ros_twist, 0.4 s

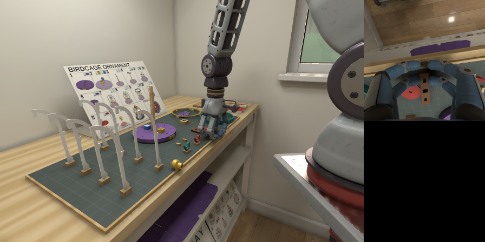R 495 -356 810, 1 -1 -100, 70 72 0, 12, tips 19 -14 131, 18 14 130, -18 15 131, -18 -16 132. Base. Camera 641 311 1105, -4 -94 -33, -100 5 -2

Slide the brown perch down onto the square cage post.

twist: {linear: {x: 0.005, y: 0.000, z: 0.047}, angular: {x: 0.02, y: 0.01, z: -0.08}}
gripper: {position: 0.012}
thumb: {thumb_x: 0.000, thumb_y: 0.000, thumb_z: 0.000}
index: {index_x: 0.000, index_y: 0.000, index_z: 0.000}
middle: {middle_x: 0.000, middle_y: 0.000, middle_z: 0.000}
ring: {ring_x: 0.000, ring_y: 0.003, ring_z: -0.003}
cmd_vel: {linear: {x: 0.000, y: 0.000}, angular: {z: 0.000}}
